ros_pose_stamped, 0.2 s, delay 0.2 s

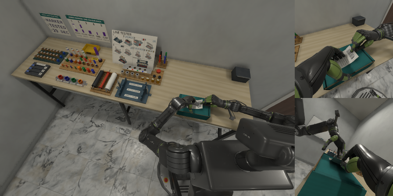R 428 -59 907, 16 81 -56, 20 53 82, 0, tips 16 44 122, 16 55 124, 7 45 62, -10 43 56, -22 42 51. L 401 17 914, -21 -47 -85, -92 38 2, 67, tips 15 -6 125, 21 -88 126, 4 -88 126, -13 -89 122, -28 -90 109. Base. Camera -6 339 1783, 49 1 -87, -2 -100 -2
right_pose: {position: {x: 0.4277, y: -0.0589, z: 0.9072}, orientation: {x: 0.130, y: 0.873, z: 0.468, w: 0.024}}
right_gripper: {position: 0.0000}
right_thumb: {thumb_x: 0.0157, thumb_y: 0.0437, thumb_z: 0.1221}
right_index: {index_x: 0.0164, index_y: 0.0552, index_z: 0.1237}
right_middle: {middle_x: 0.0066, middle_y: 0.0451, middle_z: 0.0624}
right_ring: {ring_x: -0.0100, ring_y: 0.0431, ring_z: 0.0560}
right_little: {little_x: -0.0218, little_y: 0.0417, little_z: 0.0505}
left_pose: {position: {x: 0.4012, y: 0.0168, z: 0.9144}, orientation: {x: 0.537, y: -0.799, z: 0.143, w: 0.230}}
left_gripper: {position: 0.0674}
left_thumb: {thumb_x: 0.0146, thumb_y: -0.0057, thumb_z: 0.1249}
left_index: {index_x: 0.0207, index_y: -0.0876, index_z: 0.1258}
left_middle: {middle_x: 0.0040, middle_y: -0.0885, middle_z: 0.1255}
left_ring: {ring_x: -0.0126, ring_y: -0.0889, ring_z: 0.1219}
left_little: {little_x: -0.0276, little_y: -0.0896, little_z: 0.1091}
base: {forward: 0.0000, left: 0.0000, turn_left: 0.000}

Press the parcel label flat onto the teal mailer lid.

right_pose: {position: {x: 0.4272, y: -0.0593, z: 0.9048}, orientation: {x: 0.131, y: 0.877, z: 0.462, w: 0.023}}
right_thumb: {thumb_x: 0.0158, thumb_y: 0.0480, thumb_z: 0.1210}
right_index: {index_x: 0.0174, index_y: 0.0491, index_z: 0.1215}
right_middle: {middle_x: 0.0065, middle_y: 0.0450, middle_z: 0.0632}
right_ring: {ring_x: -0.0102, ring_y: 0.0427, ring_z: 0.0555}
right_little: {little_x: -0.0214, little_y: 0.0414, little_z: 0.0508}
left_pose: {position: {x: 0.4006, y: 0.0141, z: 0.8950}, orientation: {x: 0.537, y: -0.799, z: 0.143, w: 0.230}}
left_gripper: {position: 0.0676}
left_thumb: {thumb_x: 0.0146, thumb_y: -0.0053, thumb_z: 0.1249}
left_index: {index_x: 0.0207, index_y: -0.0878, index_z: 0.1258}
left_middle: {middle_x: 0.0040, middle_y: -0.0887, middle_z: 0.1256}
left_ring: {ring_x: -0.0127, ring_y: -0.0887, ring_z: 0.1219}
left_little: {little_x: -0.0279, little_y: -0.0911, little_z: 0.1090}
